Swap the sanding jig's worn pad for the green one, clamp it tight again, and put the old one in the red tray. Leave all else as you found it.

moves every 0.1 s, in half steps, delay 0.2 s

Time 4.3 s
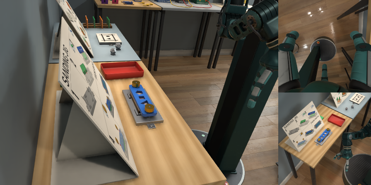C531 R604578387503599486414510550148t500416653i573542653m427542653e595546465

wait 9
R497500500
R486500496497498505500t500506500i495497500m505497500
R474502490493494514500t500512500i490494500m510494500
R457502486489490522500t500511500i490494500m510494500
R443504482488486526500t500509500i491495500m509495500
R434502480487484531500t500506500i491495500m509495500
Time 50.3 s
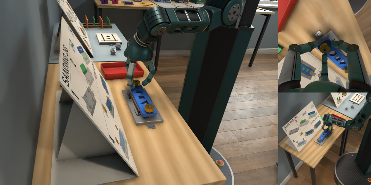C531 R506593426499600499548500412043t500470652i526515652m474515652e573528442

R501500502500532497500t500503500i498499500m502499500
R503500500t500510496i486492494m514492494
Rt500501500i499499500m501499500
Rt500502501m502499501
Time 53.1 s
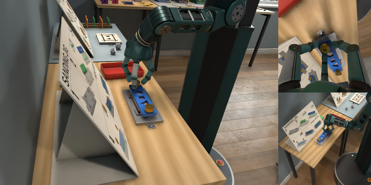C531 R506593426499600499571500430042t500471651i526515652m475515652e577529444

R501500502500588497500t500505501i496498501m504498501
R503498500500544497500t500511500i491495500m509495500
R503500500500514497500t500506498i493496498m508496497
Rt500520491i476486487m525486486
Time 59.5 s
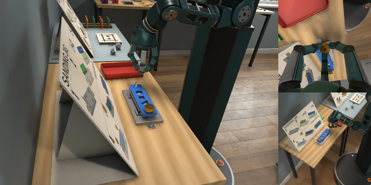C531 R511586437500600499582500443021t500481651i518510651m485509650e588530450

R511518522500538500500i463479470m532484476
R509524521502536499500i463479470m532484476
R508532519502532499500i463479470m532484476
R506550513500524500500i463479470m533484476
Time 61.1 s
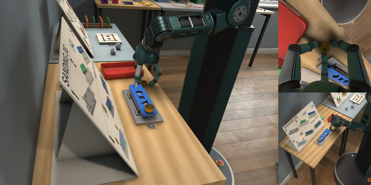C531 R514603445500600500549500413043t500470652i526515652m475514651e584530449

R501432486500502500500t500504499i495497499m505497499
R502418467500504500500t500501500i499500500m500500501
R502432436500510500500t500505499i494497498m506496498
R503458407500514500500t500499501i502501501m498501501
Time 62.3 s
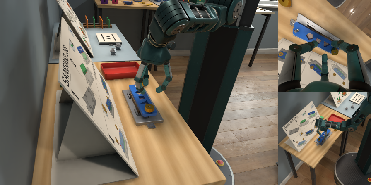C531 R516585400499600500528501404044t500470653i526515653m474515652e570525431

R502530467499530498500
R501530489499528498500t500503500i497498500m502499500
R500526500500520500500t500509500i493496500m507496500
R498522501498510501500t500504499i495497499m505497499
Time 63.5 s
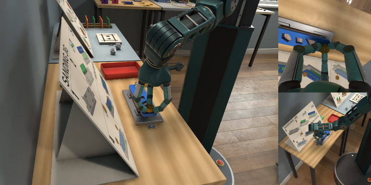C531 R517594388500600500502500400022t500481650i517510651m483510650e560517418

R497498500500414500500t500533478i460477463m541476463
R499498498500390500500i461477464
R499498498498384501500t500531480i461478466m540477465
R500498497500386503500
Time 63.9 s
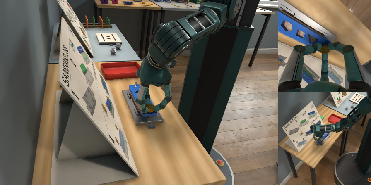C531 R517594389501600500541499409021t500482650i516509650m482510651e564520421

R500498497500386503500t500530481i462479468m539477467
R500498497498386501500
R502498499498388501500t500529482i463479469m538478468
R503498497498394501500
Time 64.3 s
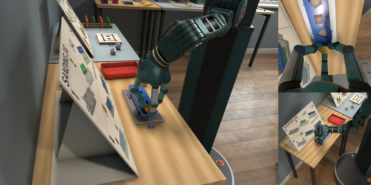C531 R516594389501600500595500469021t500482650i516509650m482510651e574526432

R503498497498400501500t500527484i465480472m537479471
R503498497498428501500t500514493i481490489m520488489
R503496497498464501500t500500499i499500500m501500500
Rt500499500i501500500m499500500
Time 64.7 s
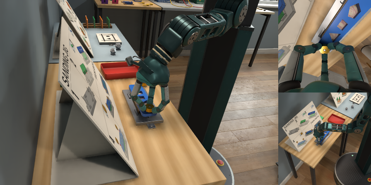C531 R516594389500600500591500541021t500482650i516509651m482510651e580529441

R503500500499502498500t500499500m499501500
R503500500499528498500t500499500i500500499m499501500
R503502500500564497500t500498500i501501499m498501500
R503502500502592499500t500492500i506504500m494503500
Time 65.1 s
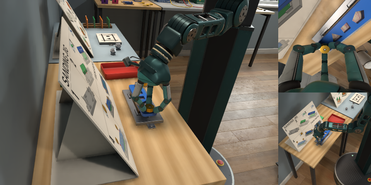C531 R516594388500600500588500547026t500479651i519511652m480511652e580529442

R500502500500606500500t500490501i508504501
R499500498500610500500i506503501
R499500498502612499500t500497501m498501501
R499498498502614499500
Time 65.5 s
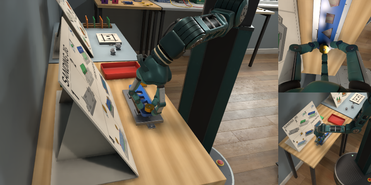C531 R517594388500600499598500483041t500471651i524514652m476514652e578528437

R500500500502614499500
R500500500502612499500
R500500500502612499500
R500498500502596499500t500504500i497498500m504498500
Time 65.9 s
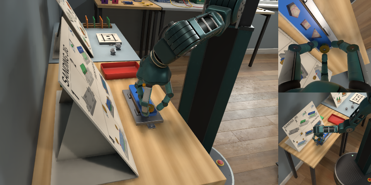C531 R517594388500600499555499416044t500469652i526515652m474515653e569523425

R500498500502558499500t500509500i492495500m509495500
Rt500502499i497498499m504498498
R501500502t500514494i482489491m519489490
R501500502499498498500t500503500i498499500m503498500
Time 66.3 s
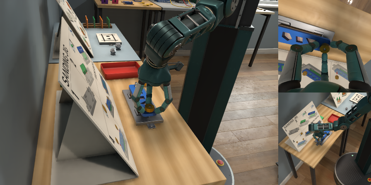C531 R516594388499600500502500400033t500475652i522512652m479512653e560517418

R500500500499496498500t500501502i504502502m496502502
R500500500500478500500t500506498i488493495m513493494
R500502500500438500500t500523487i470482479m531482477
R503500500500404500500t500532479i460477466m540477466
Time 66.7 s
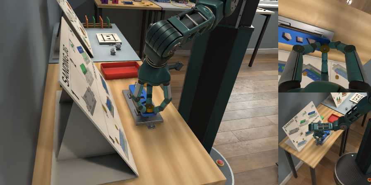C531 R516593388500600500505500400028t500478652i520511652m481511652e560517418

R503498500500390500500t500532479i460477464m539477465
R504498502501388502500t500534476i457475459m541476460
R504498502500388503500t500533477m541476461
R503496503498386501500
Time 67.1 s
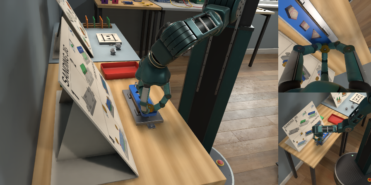C531 R516594388501600500565499424021t500482650i517510650m485509650e568522424

R503496503498386501500
R503496503500388503500
R503496503500394503500t500532478i458475460m540477462
R501496504498406501500t500526485i465480473m533481474
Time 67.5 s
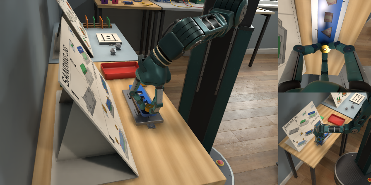C531 R516594388501600500600499495021t500482650i517510650m485509650e576527435

R498496504498440501500t500509496i486492494m513493494
R498496504498474501500t500499500i500500501m500500501
R500498503498494501500t500499500i501500500m499500500
R500500503498508501500t500499499i501501499
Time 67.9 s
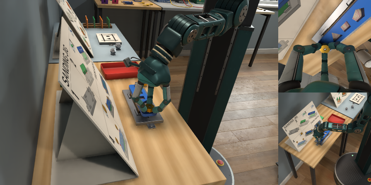C531 R517594388500600501588499548023t500481650i518510651m484509651e580529441

R500500503499542498500t500499500i501501499m500500499
R500500503499578498500t500495500i505503500m495503499
R500500500500600500500t500492501i506503501m493504500
R500500497500608500500t500491501i505503501m492505501
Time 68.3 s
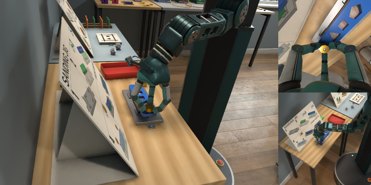C531 R517594389501600500595499531028t500477651i520511651m481511651e580529441

R500500497500612500500t500496501i503502501m495503501
R499500498502612499500t500499501m498501501
R499498498502612499500
R499498498502612499500
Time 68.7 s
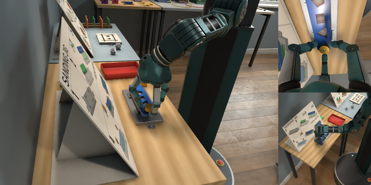C531 R517594389500600499589500455043t500469652i525515652m474515652e575527433

R500500497502614499500
R499500498500612497500i499500500
R500498500500582497500t500506500i495497500m505497500
R500498500502540499500t500511500i491495500m510495500
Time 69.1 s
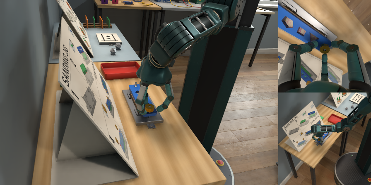C531 R517594388499600500529500404043t500470652i526515652m474515652e565521422

Rt500507498i491495497m509495497
Rt500501500i499500500m501500500
R500500500499496498500t500502500i501500500m499500500
R500500500499494498500t500515494i481489490m519489490
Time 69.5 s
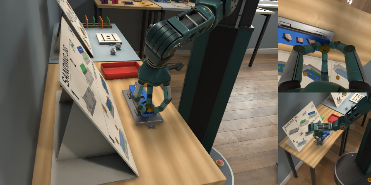C531 R517594389500600501502501400027t500479651i519511652m481511652e560517417

R500500500498464501500t500530483i464479473m536479473
R499500498498422501500t500536474i457475458m543475459
R500498500500396500500t500533477i460477463m540477464
R500496500500388500500t500531479i462478467m538478467
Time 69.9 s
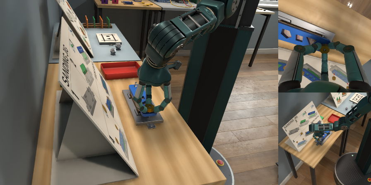C531 R517594388500600500520500402022t500481651i517510651m483510651e561518419

R499496498500388503500t500529481i463479469m537478469
R499496498498388501500
R502496499498388501500t500529482i464479470m537479470
R502496499498388501500
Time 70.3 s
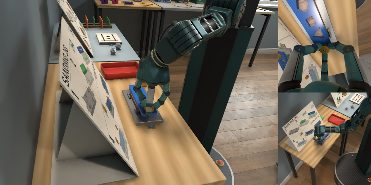C531 R517594389501600500584500446021t500482650i516510651m483510651e571524428

R502496499498392501500
R502496499498398501500
R502496499497418503500t500517492i478487487m522487487
R502496499498454501500t500502499i498499499m503499499
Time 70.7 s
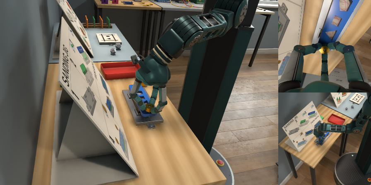C531 R516594389501600501598499522021t500482650i516509651m483510651e578528439

Rt500499500i501500500m499500500
Rt500499500m499501500
Rt500499499i500500499m499501499
R501500502500500500500t500498499i501500499m499501499
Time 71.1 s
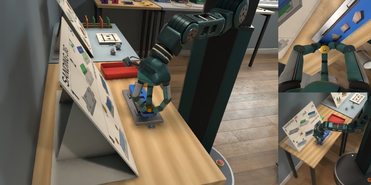C531 R516593388500600500587500549026t500480651i519511652m481511652e580529442

Rt500493500i505503500m495503500
Rt500492501i507504500m494503501
Ri506503501
R500502500500504500500t500497501m497502501
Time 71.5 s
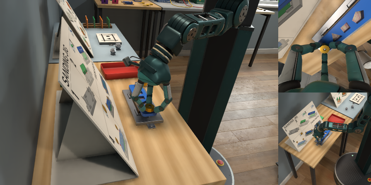C531 R517593388500600500587500549034t500475651i522513651m478513651e580529442

R500502500500534500500
R500500500500570500500t500499501
R502500499500594500500
R500500497500606500500
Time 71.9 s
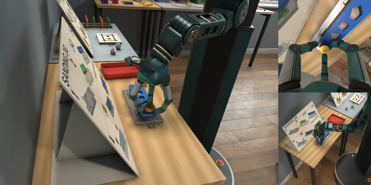C531 R517593388500600500594500535043t500470652i526515652m474515652e580529441

R499500498500612500500
R499500498500614500500
R499500498502614499500
R499498498500614497500
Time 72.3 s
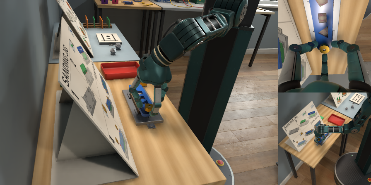C531 R517594388500600499592500460043t500470653i526515652m474515652e576527434

R499498498500614497500
R500500500502614499500
R500500500502590499500t500506500i496497500m504498500
R500500500500548497500t500511500i491495500m509495500
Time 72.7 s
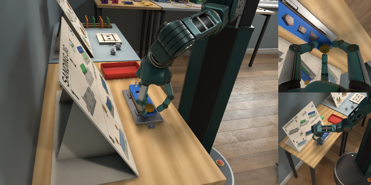C531 R516593388499600499533500406043t500470653i526515652m474515652e566521422

Rt500505498i494496498m506496498
Rt500518492i477487488m523487488
R500498500500498500500t500501500i498499500m502499500
R500498500500496500500t500509497i490494496m510494496
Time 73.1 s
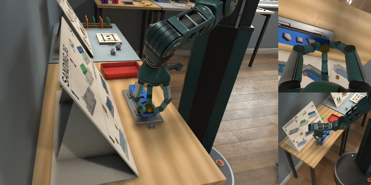C531 R516594388500600500502500400027t500477652i519511651m481511651e560517418

R500498500500472500500t500523487i472484481m528484481
R502500499500430500500t500536474i459476461m541476461
R502500499500400500500t500534477i460477463m539478464
R503498500498388501500t500532479i461477465m537479467
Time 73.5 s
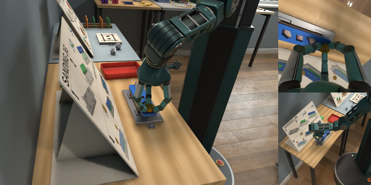C531 R516594388500600500516500401022t500480651i517510651m484509651e561518418

R503496500498386501500i460477464m537479466
R503498500500386503500t500532479
R503498500500386503500m538479466
R503496503498388501500
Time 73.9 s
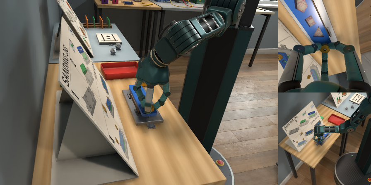C531 R516594388501600500582499442021t500481650i517510651m485509650e570524427

R503496503498390501500
R501496502498396501500
R500496503498412501500t500522488i471483480m527485481
R500496503497446503500t500505498i492495497m507496497
